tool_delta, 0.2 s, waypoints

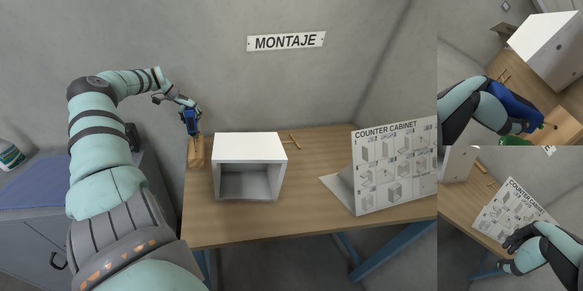R 546 312 150, 0 100 0, 7 0 100, 18, tips 12 24 105, 20 55 106, 5 54 106. L -130 341 637, 4 100 2, -100 4 -6, 36, tips 17 -12 104, 19 -61 106, 3 -61 105. Base. Head 54 35. Camera 582, -3 60 80, 100 4 0

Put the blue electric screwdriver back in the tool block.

R500500500500500500501t500500500i500500500m500500500 L499500500500500500485t501482497i499515496m500508497 B500500500
